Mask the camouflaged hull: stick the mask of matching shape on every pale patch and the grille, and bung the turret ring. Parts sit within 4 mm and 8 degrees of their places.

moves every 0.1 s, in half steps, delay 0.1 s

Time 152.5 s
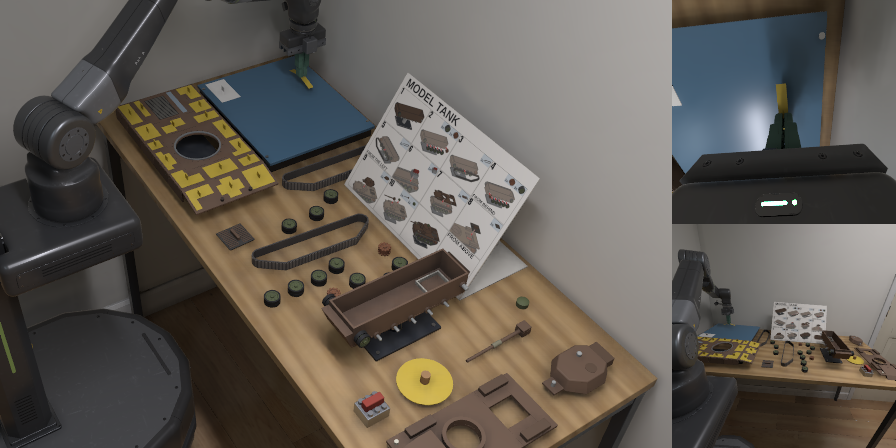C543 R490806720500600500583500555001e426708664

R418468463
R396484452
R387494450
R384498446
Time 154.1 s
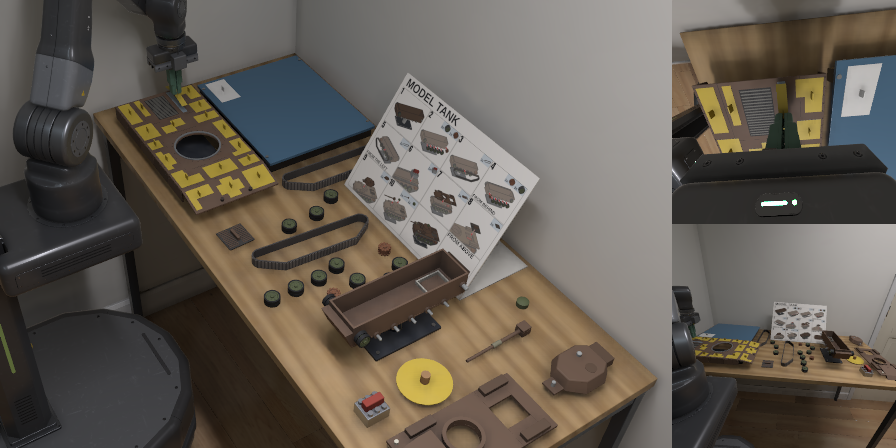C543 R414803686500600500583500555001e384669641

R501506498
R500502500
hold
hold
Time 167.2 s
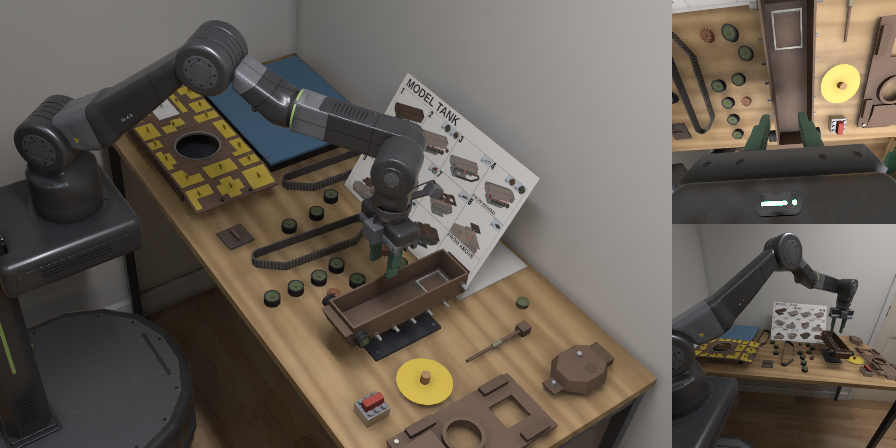C543 R532780522500600500555500417040e453699565

hold
hold
R496498503
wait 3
B500499500
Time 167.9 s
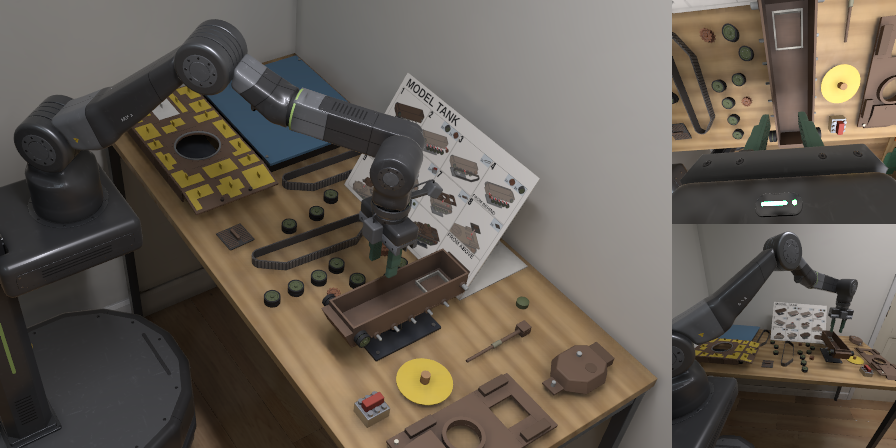C543 R532780522500600500556500417040e452699565

B500491500
B500476500
B499461500
B499450499
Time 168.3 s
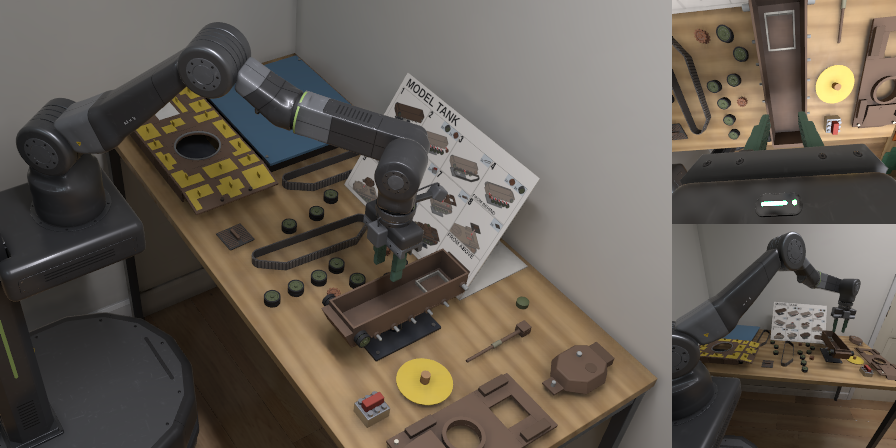C543 R535780518500600499556500417040e455699561

B499444499
B499443500
B499448500
B499458500
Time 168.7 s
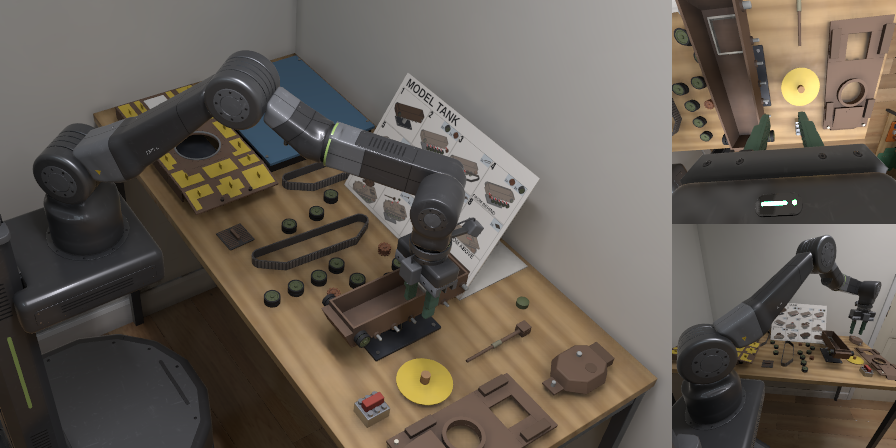C543 R549780497500600500555500417040e467699542

B499471499
B500486500
hold
hold
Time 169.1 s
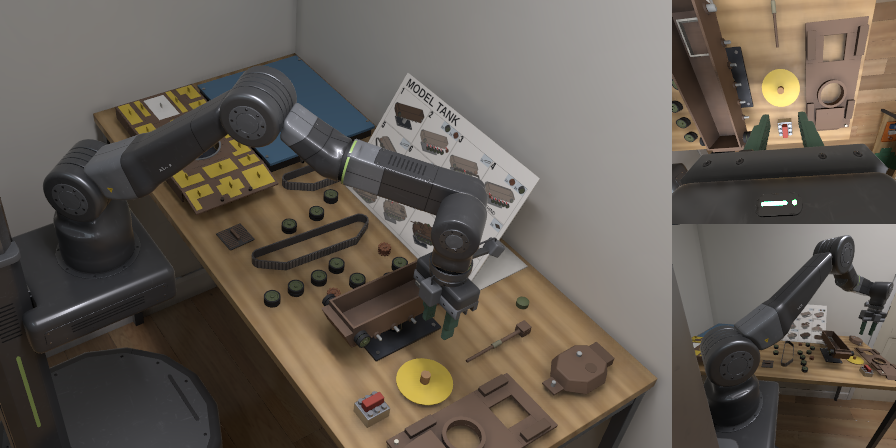C543 R554780488500600500555500417040e474699531

hold
hold
hold
hold
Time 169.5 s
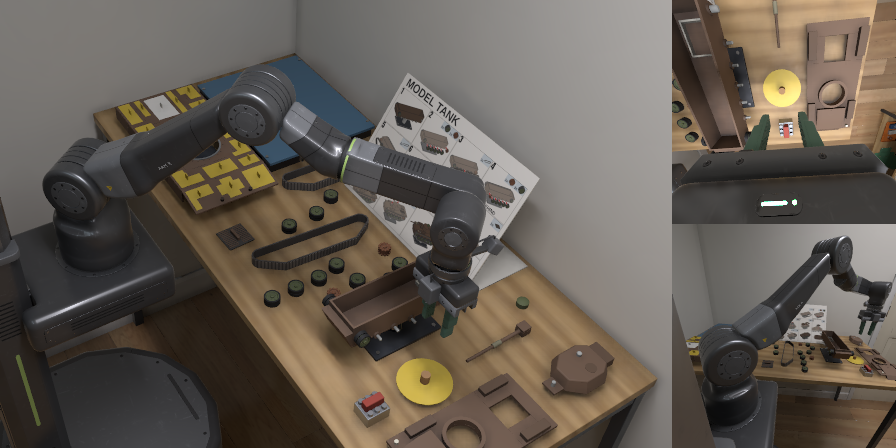C543 R554780488500600500555500417040e474699531

hold
R497502501
R497508501
R496524503
R498540504
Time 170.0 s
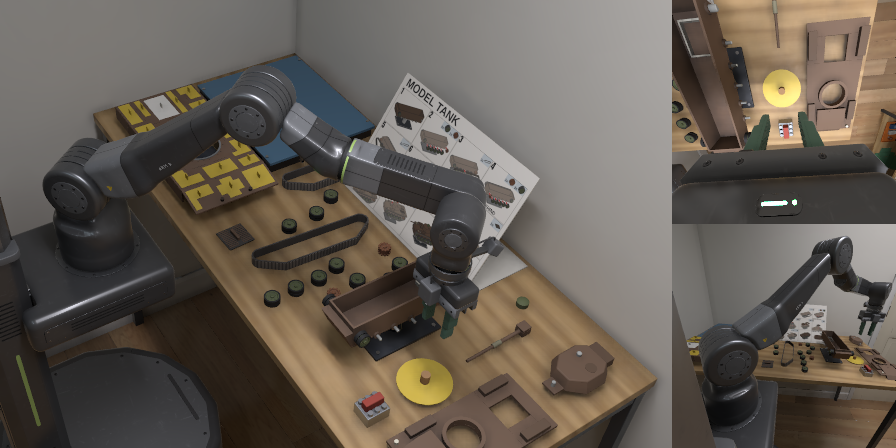C543 R554782488500600500555500417040e475700531

R498554504
R498560504
R497564505
R497564505
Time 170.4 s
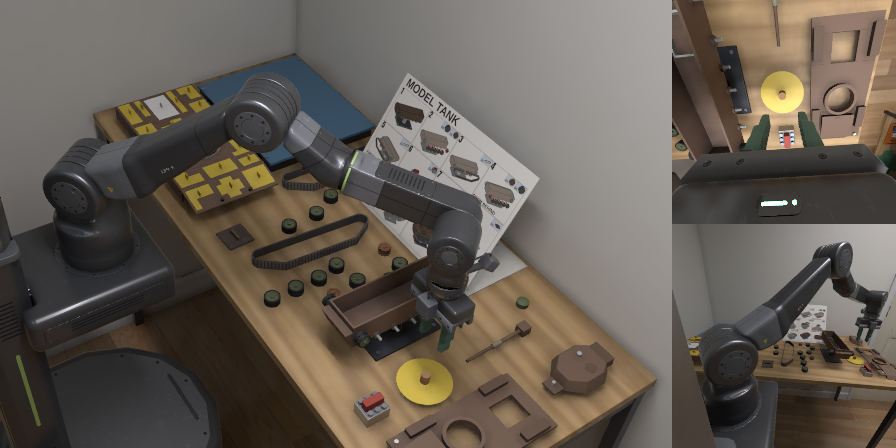C543 R554792489500600500555500417040e477703530

R498564504
R499562502
R497556501
R497546501
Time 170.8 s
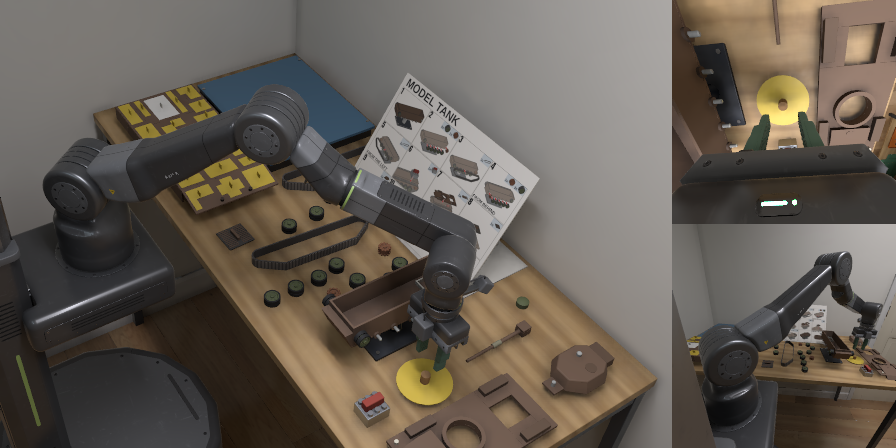C543 R555808490500600500555500417040e481709529

R497530501
R498514499
hold
hold
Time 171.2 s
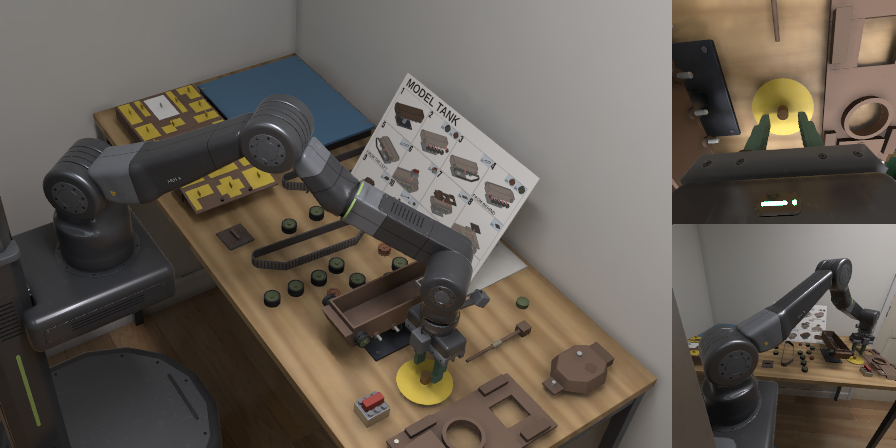C543 R554814490500600500555500417040e482712529

R497498501
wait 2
R497504501
R496510503
R496516503
R496520503
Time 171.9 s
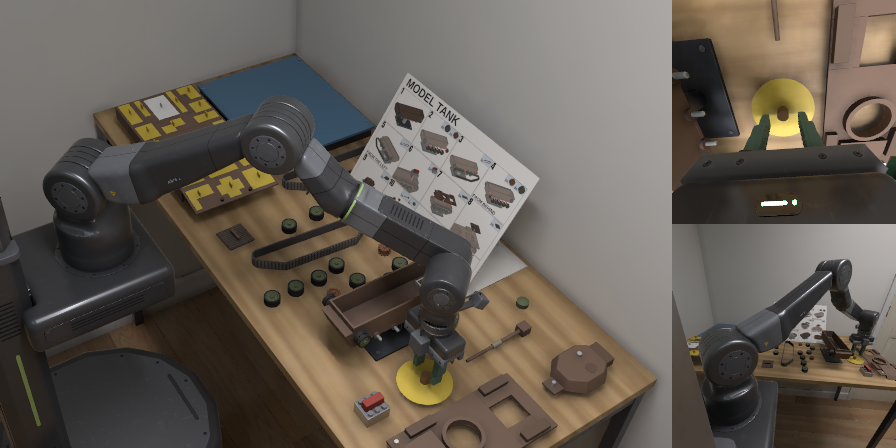C543 R554816490500600500555500417040e483713529

R496522503
R497518501
R497512501
R497508501
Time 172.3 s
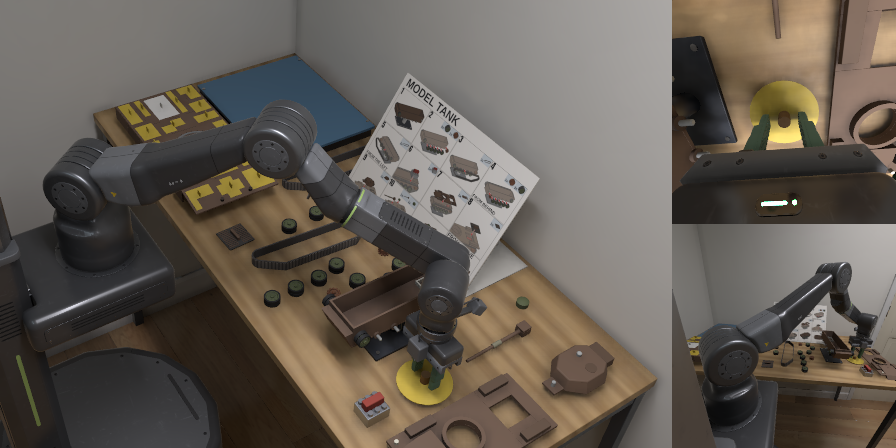C543 R554820490500600500555500417040e484714529

hold
hold
hold
R498498499501500498460
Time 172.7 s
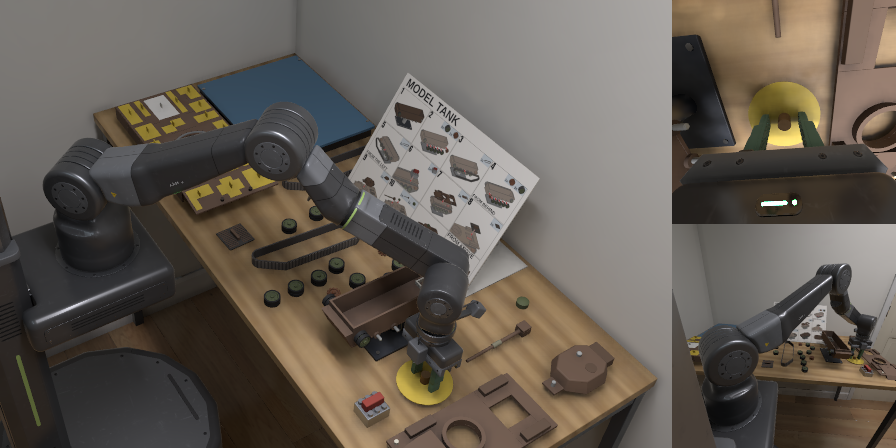C543 R554821490500600500555500417040e484715529

hold
hold
hold
hold
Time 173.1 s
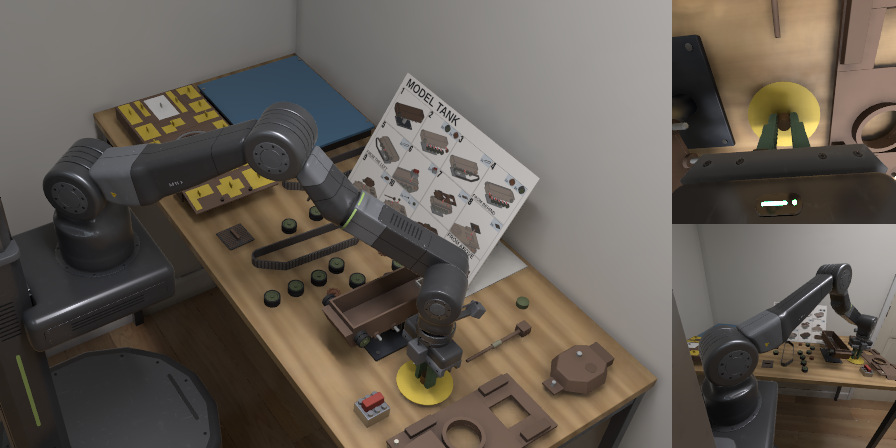C543 R554821490500600500555500417017e484715529

hold
R497490501
R497476501
R497454501
R497432501
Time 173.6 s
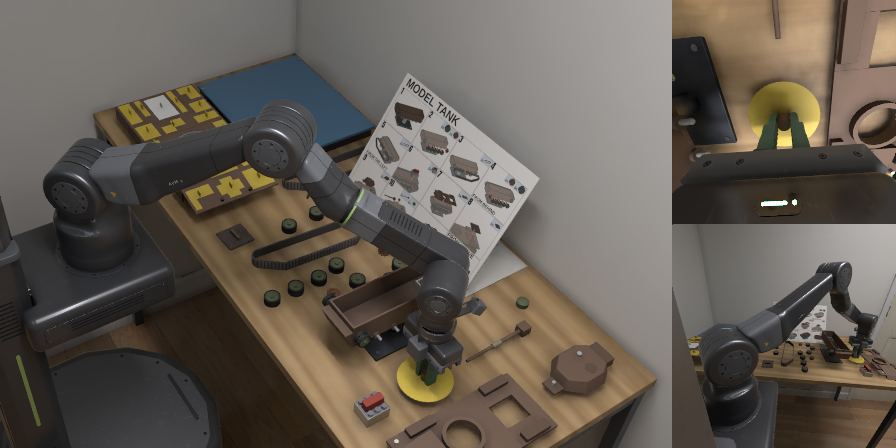C543 R554818490500600500555500417017e483714529

R497412501
R497400501
R497396501
R497398501
